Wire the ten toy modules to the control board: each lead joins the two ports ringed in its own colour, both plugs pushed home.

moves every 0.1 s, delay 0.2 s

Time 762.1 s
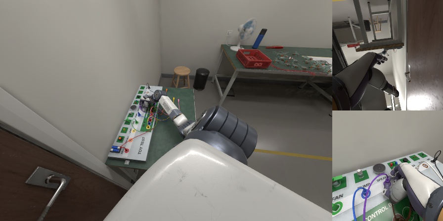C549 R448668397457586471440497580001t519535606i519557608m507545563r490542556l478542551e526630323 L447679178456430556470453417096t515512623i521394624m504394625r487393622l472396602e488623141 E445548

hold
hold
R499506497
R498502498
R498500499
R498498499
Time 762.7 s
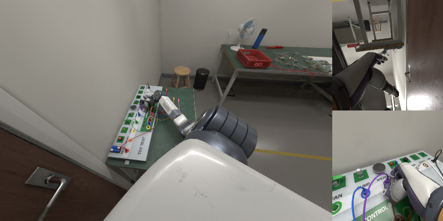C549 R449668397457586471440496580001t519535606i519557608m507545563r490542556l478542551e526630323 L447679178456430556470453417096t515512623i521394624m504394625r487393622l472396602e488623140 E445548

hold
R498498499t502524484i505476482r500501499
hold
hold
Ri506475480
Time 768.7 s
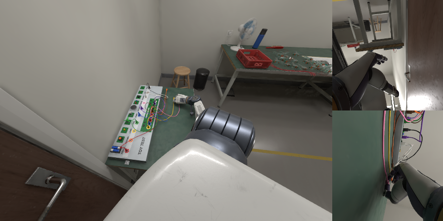C549 R525674430495561579400491500002t517534606i519557609m507544574r490540566l478539559e553628315 L447679178456430556470453417096t515512623i521394624m504394625r487393622l472396602e488623140 E445548

Rt502508496i502492495m500500497r500500497
R500500500t502509496i502491495m500500497r500500497l501500498
R499497500m500500497r500500497l501500498
R496486499499500500500m500500497r500500497l500500498
R490469498497501501500t501506497i501493497m500500497r500500497l500500498
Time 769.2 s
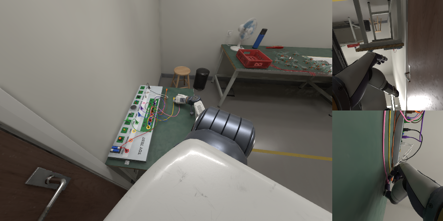C549 R525674430495561579400491500001t517535606i519557608m507544570r490540562l479540556e553628315 L447679178456430556470453417096t515512623i521394624m504394625r487393622l472396602e488623140 E445548

R479456496492504504500t500504498i500496498m500500497r500501497l500500498e507498498
R466450494484508508500m500500497l500501498e501497505
R453453493475512511500m500500497e491496514
R444458492469515514500m500501498r499501499l500501499e482494523
R439468490465517515500t501505498i501494497l500501499e471494527
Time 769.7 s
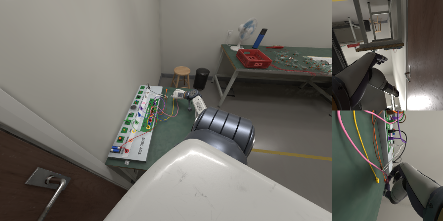C549 R515658428496571570401485509001t517534606i519557608m507544565r490541558l479540553e554627316 L447679178456430556470453417096t515512623i521394624m504394625r487393622l472396602e488623140 E445548

R436475489463518517500r500501499e461494529
R434483488461519517500t501507497i501493496r500501499e454494527
R434491488461519517500t501506497i501494497r500501499
R433498488461519517500t501505498m500500499r500501499l500500499
R435506488463518517500t501504498i501495498
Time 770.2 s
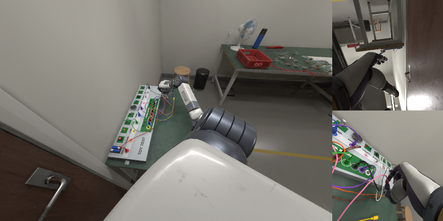C549 R488646422488596527413477543001t517534606i518556608m507545563r490542557l478541552e541625326 L447679178456430556470453417096t515512623i521394624m504394625r487393622l472396602e488623140 E445548

R439515489466517515500
R448524490471514513500m500500501l501500500
R460528493480510509500
R476528495490505505500t500505498i501494497
R488523498497502502500t501505498
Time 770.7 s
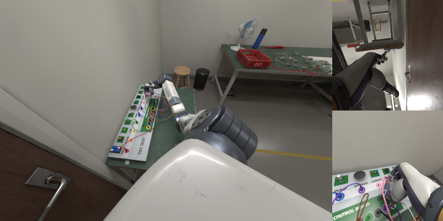C549 R457650415463590477435493575001t517534606i519556608m507545563r490543556l478542551e518621333 L447679178456430556470453417096t515512623i521394624m504394625r487393622l472396602e488623140 E445548

R497515499i501495497
R499507500
Rr500500501l500500501
hold
hold
